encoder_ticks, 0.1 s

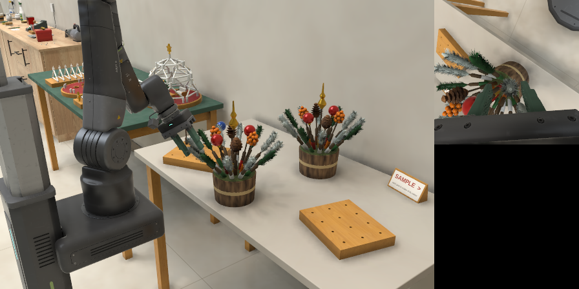R joints -29 14 140 -64 35 -127, 349 -4 205, 36 -39 -85, -44 73 -52, 48. Torso joints 467. Base. Camera -312 -1103 756, 52 76 -39, 82 -57 -3
1719,2210,3641,1325,2446,601,48,467,0,0,2048

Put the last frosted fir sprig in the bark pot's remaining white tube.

1614,2103,3628,1500,2558,493,48,467,0,0,2048
